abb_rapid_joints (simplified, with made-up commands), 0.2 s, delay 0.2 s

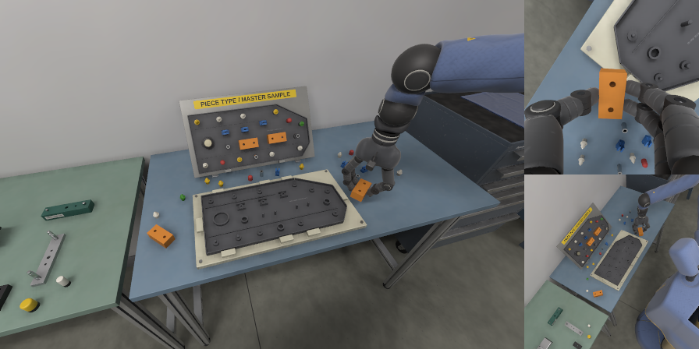R joints 121 55 -122 125 -75 10 106, 621 -333 81, 1 1 -100, 64 77 1, 30, tips 0 -27 176, 15 26 178, -15 26 178. Torso joints 640. Head -2 43. Camera 138 -10 595, 73 -2 -68, -3 -100 -1
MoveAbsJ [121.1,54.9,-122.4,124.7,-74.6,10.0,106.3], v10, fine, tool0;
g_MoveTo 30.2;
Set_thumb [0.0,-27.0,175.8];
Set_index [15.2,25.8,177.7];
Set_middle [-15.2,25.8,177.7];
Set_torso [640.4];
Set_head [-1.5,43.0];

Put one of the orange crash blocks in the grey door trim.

MoveAbsJ [118.6,45.4,-118.9,127.3,-71.1,10.0,134.2], v300, fine, tool0;
g_MoveTo 15.6;
Set_thumb [0.0,-8.0,168.9];
Set_index [15.2,12.1,173.4];
Set_middle [-15.2,12.1,173.4];
